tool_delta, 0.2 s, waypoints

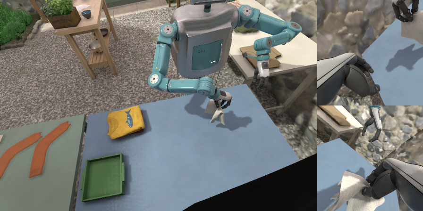R 271 752 534, 6 100 0, 100 -6 3, 6, tips 13 27 125, 22 48 125, 2 49 127. L 507 740 667, 1 100 -5, -10 5 99, 36, tips 15 -21 124, 21 -72 125, 4 -73 125. Base. Camera 938, -10 80 60, 99 12 0

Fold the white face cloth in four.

R481494495496499512494t505531490i497483492m503490493 L503498500500500504500t500500500i500500500m500499500 B500500500
